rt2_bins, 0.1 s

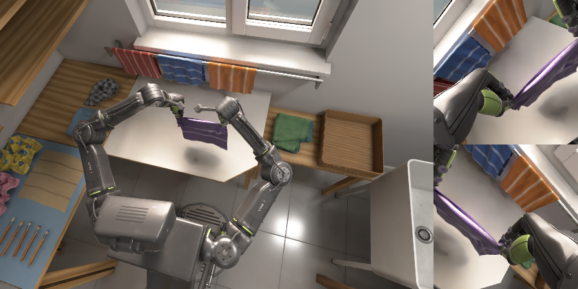R 528 -92 1064, -20 1 -98, 96 19 -19, 0, tips 15 33 123, 21 46 124, 3 44 124, -13 47 122, -28 49 109. L 525 111 1061, -21 1 -98, -96 19 21, 0, tips 15 -36 125, 22 -49 125, 5 -48 125, -13 -47 122, -28 -49 110. Base. Camera 95 -231 1887, 36 16 -92, 25 -97 -7

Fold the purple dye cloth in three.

0 128 128 128 128 128 128 255 128 128 128 128 128 128 128 128 128 128 128 128 128 128 128 128 128 128 128 128 128 255 128 128 128 128 128 128 128 128 128 128 128 128 128 128 128 128 128 128
